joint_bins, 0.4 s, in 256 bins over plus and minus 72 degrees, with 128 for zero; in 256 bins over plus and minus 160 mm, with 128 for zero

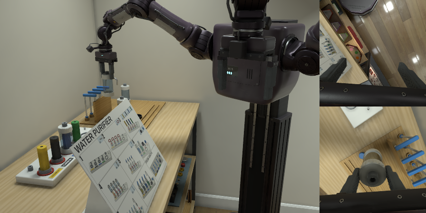R joints 130 25 94 85 69 37 -34, 270 -666 1041, 0 0 -100, 14 -99 0, 52. L joints 158 29 -139 99 -78 53 140, 463 221 1178, 0 0 -100, 0 100 0, 110. Torso joints 708. Base. Camera 1057 584 1363, -64 -70 -32, -74 68 -2

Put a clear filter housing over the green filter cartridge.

124 110 140 131 129 128 118 99 128 128 128 128 128 128 128 255 128 128 128 128
